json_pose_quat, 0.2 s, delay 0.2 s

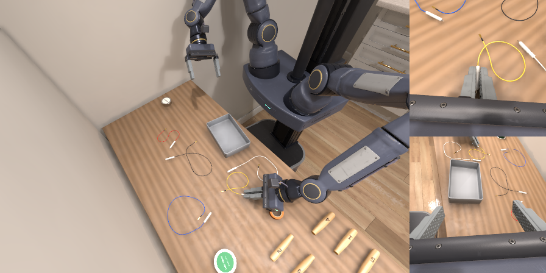R 420 -90 198, 21 77 -60, 95 -4 30, 110. L 498 365 16, 61 -46 -64, -61 -79 0, 6. Camera 675 501 701, -19 -53 -83, -89 45 -8
{"right": {"position": [0.420, -0.090, 0.198], "rotation": [0.200, -0.597, -0.664, -0.402], "gripper": 0.110}, "left": {"position": [0.498, 0.365, 0.016], "rotation": [0.135, 0.859, -0.291, 0.400], "gripper": 0.006}}

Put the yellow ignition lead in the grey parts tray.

{"left": {"position": [0.497, 0.364, 0.076], "rotation": [0.141, 0.855, -0.301, 0.399], "gripper": 0.000}}
